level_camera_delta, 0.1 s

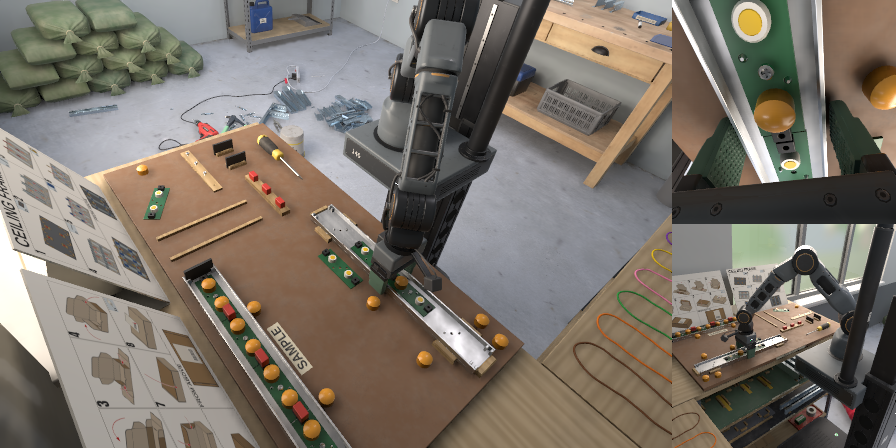R 175 647 504, 0 100 0, -77 0 -64, 73. Base. Camera 680, 6 71 70, 100 -9 0

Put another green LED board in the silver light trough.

R500494500 B500500500
